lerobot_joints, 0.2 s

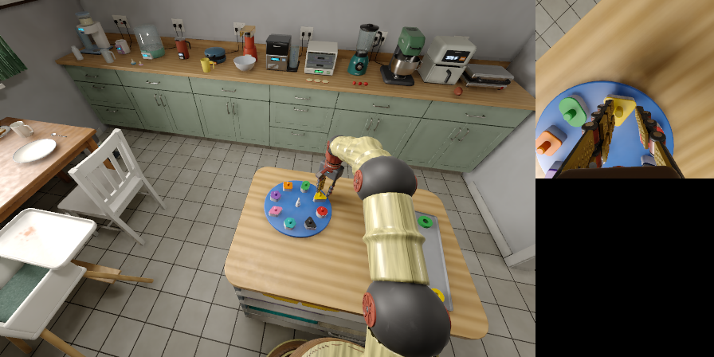R joints -14 45 19 61 0 54 42, 755 182 90, 1 0 -100, -48 -88 0, 34. Torso joints 307. Base. Camera 55 222 915, 62 22 -75, 33 -94 0
{"j1.pos": -13.9, "j2.pos": 44.6, "j3.pos": 19.3, "j4.pos": 61.3, "j5.pos": 0.1, "j6.pos": 54.0, "j7.pos": 42.3, "grip.pos": 26, "t1.pos": 306.6, "forward.pos": 0.0, "left.pos": 0.0, "turn_left.pos": 0.0}

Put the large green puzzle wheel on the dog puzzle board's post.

{"j1.pos": -10.3, "j2.pos": 43.1, "j3.pos": 19.7, "j4.pos": 62.6, "j5.pos": 0.1, "j6.pos": 54.0, "j7.pos": 38.1, "grip.pos": 53, "t1.pos": 306.5, "forward.pos": 0.1, "left.pos": 0.3, "turn_left.pos": 0.0}
